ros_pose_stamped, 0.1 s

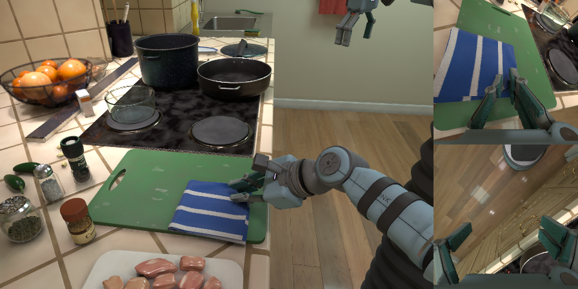R 553 -212 1126, 0 0 -100, 0 100 0, 120. L 376 392 952, 75 24 -62, 56 -72 40, 13. Camera 22 690 1376, 69 -47 -55, -58 -82 -2
right_pose: {position: {x: 0.5526, y: -0.2123, z: 1.1262}, orientation: {x: 0.000, y: -1.000, z: 0.000, w: 0.000}}
right_gripper: {position: 0.1199}
left_pose: {position: {x: 0.3761, y: 0.3919, z: 0.9519}, orientation: {x: 0.819, y: 0.371, z: 0.435, w: 0.050}}
left_gripper: {position: 0.0131}

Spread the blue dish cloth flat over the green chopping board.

right_pose: {position: {x: 0.5528, y: -0.2116, z: 1.1263}, orientation: {x: 0.000, y: -1.000, z: 0.000, w: 0.000}}
left_pose: {position: {x: 0.3748, y: 0.3955, z: 0.9512}, orientation: {x: 0.807, y: 0.397, z: 0.432, w: 0.063}}
left_gripper: {position: 0.0124}
